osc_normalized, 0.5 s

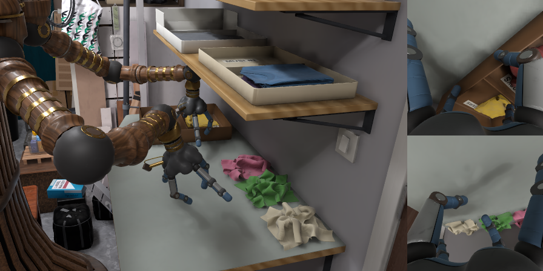R 599 -256 887, 37 0 -93, 76 57 30, 55, tips 0 -37 179, 146 0 157, 0 37 179, -145 0 159. L 687 283 859, 0 7 -100, -100 -3 0, 120, tips 0 70 179, 146 0 157, 1 -70 179, -146 0 158. Camera 379 -1274 1552, 21 89 -41, 98 -22 3

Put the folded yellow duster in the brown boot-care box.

[0.000, 0.003, 0.001, 0.000, 0.000, 0.000, 0.44, 0.000, 0.000, 0.000, 0.000, 0.000, 0.000, 0.000, 0.000, 0.000, 0.000, 0.000, 0.000, -0.004, 0.298, 0.004, 0.002, 0.000, 0.054, -0.22, 0.000, 0.000, 0.000, 0.000, 0.000, 0.000, -0.009, -0.001, 0.000, 0.000, 0.000, 0.000]
